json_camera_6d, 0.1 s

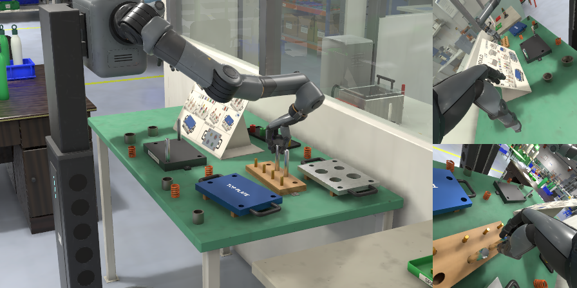R 206 18 2154, 0 95 33, -85 -17 49, 12, tips 17 30 123, 25 59 124, 6 59 124, -13 40 66. L -208 -332 2694, 0 95 32, -64 -24 73, 96, tips 17 13 122, 29 -106 123, 6 -107 125, -18 -107 121. Base. Camera 828, -1 -94 -33
{"right": {"position": [0.206, 0.018, 2.154], "rotation": [-0.524, 0.277, -0.805, -0.852, -0.174, 0.494], "gripper": 0.012, "thumb": [0.017, 0.030, 0.123], "index": [0.025, 0.059, 0.124], "middle": [0.006, 0.059, 0.124], "ring": [-0.013, 0.040, 0.066]}, "left": {"position": [-0.208, -0.332, 2.694], "rotation": [-0.767, 0.208, -0.607, -0.641, -0.242, 0.728], "gripper": 0.096, "thumb": [0.017, 0.013, 0.122], "index": [0.029, -0.106, 0.123], "middle": [0.006, -0.107, 0.125], "ring": [-0.018, -0.107, 0.121]}, "base": [0.000, 0.000, 0.000]}

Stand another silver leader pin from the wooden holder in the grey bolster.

{"right": {"position": [0.207, 0.018, 2.154], "rotation": [-0.524, 0.277, -0.805, -0.852, -0.174, 0.494], "gripper": 0.007, "thumb": [0.016, 0.031, 0.123], "index": [0.025, 0.055, 0.124], "middle": [0.006, 0.054, 0.124], "ring": [-0.013, 0.040, 0.066]}, "left": {"position": [-0.208, -0.332, 2.694], "rotation": [-0.767, 0.208, -0.607, -0.641, -0.242, 0.728], "gripper": 0.096, "thumb": [0.017, 0.013, 0.122], "index": [0.029, -0.106, 0.123], "middle": [0.006, -0.107, 0.125], "ring": [-0.018, -0.107, 0.121]}, "base": [0.000, 0.000, 0.000]}
